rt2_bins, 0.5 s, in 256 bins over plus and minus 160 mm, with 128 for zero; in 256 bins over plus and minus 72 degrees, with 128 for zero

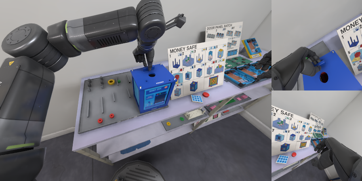R 498 -352 274, 25 -8 -97, 91 -33 26, 30, tips 15 24 124, 21 69 126, 4 69 125, -12 70 122, -28 72 109. L 547 40 226, 3 -18 -98, -88 -47 6, 7, tips 15 -35 124, 24 -56 125, 6 -56 125, -10 -43 56, -22 -41 51. Base. Head 12 38. Camera 155 16 471, 67 16 -73, 20 -98 -3

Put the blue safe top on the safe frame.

0 128 128 128 128 128 128 175 128 128 128 128 128 128 128 128 128 128 128 128 128 128 128 128 128 125 128 128 128 255 125 149 136 130 118 132 128 119 132 128 128 128 128 128 128 128 128 128 128 128
